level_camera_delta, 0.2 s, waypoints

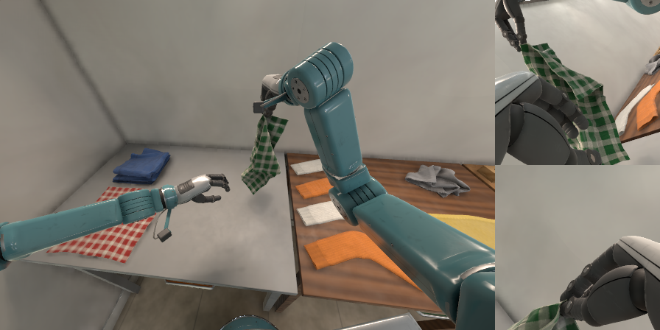R 54 205 438, -9 91 42, -19 -42 89, 0, tips 15 43 125, 22 52 126, 4 46 125. L -82 419 320, 57 74 36, -63 67 -39, 26, tips 15 -27 125, 21 -67 125, 4 -67 125. Base. Head -9 43. Camera 1411, 0 68 73, 100 0 0

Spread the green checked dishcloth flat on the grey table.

R500500500500500500501t505539478i496474485m502489492 L500499501498499499501t500502500i500498500m500498500 E500500
